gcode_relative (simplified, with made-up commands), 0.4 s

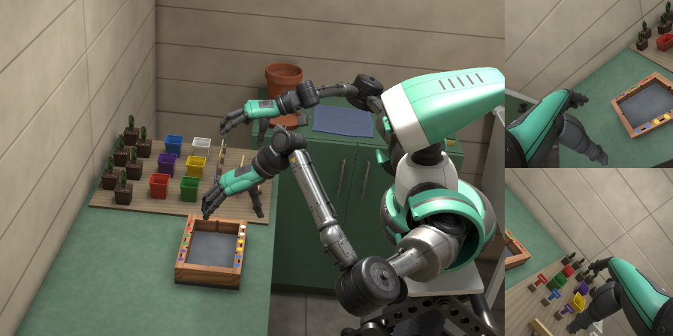R 528 -231 1077, 42 -8 -90, 89 22 40, 96, tips 15 -12 123, 24 105 124, 6 106 125, -10 40 67, -21 39 59. L 524 197 1119, 0 0 -100, -100 0 0, 96, tips 15 12 123, 21 -106 124, 4 -106 125, -13 -107 122, -28 -104 102. Base. Camera 495 1381 1964, 0 -85 -52, -100 -4 7

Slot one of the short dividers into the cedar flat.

T1 G91 G1 X-40.4 Y-3.1 Z-35.1 A5.4 B13.7 C-9.8 S96.0
